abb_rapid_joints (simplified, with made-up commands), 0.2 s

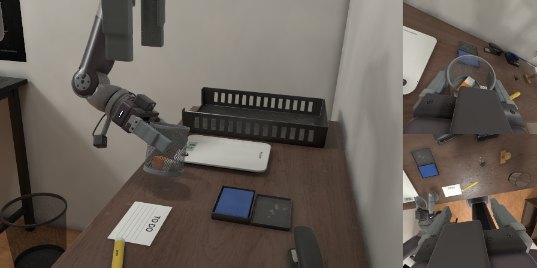R joints -36 39 -10 104 0 46 36, 409 63 347, 0 0 -100, 0 -100 0, 94. L joints 60 78 24 102 -65 -74 -5, 371 340 103, 89 -21 -41, -9 -95 29, 83. Torso joints 868. Camera 596 -408 428, -20 91 -36, 97 23 4
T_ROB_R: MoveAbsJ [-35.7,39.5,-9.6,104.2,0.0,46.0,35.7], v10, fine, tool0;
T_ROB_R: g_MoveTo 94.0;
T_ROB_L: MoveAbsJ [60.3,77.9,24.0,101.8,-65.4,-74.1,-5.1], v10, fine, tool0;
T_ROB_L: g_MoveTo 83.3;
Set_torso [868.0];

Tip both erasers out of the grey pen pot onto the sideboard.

T_ROB_L: MoveAbsJ [58.3,78.3,22.9,102.1,-65.8,-74.0,5.4], v60, fine, tool0;
T_ROB_L: g_MoveTo 73.3;
